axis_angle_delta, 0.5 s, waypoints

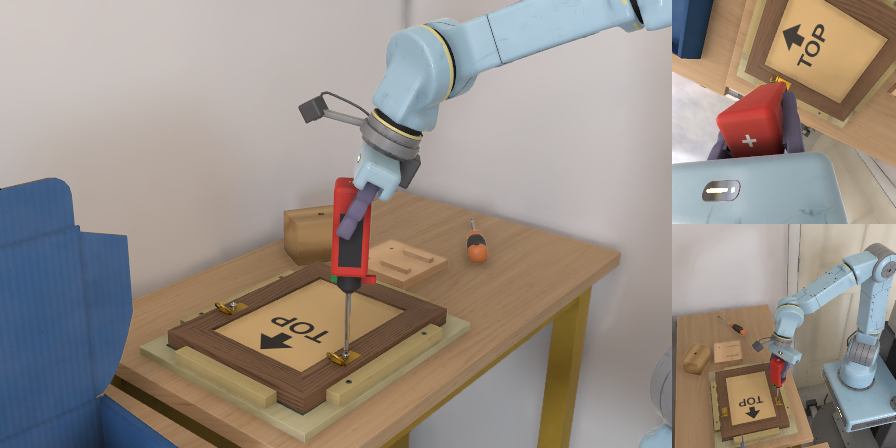R 465 117 201, 35 26 -90, 61 -80 0, 41. Camera -101 826 543, 59 -72 -37, -77 -64 2

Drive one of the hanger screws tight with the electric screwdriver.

position: 0.0 0.0 -0.6; rotation: -0.58 0.61 -0.54 0.6; gripper: 3.2
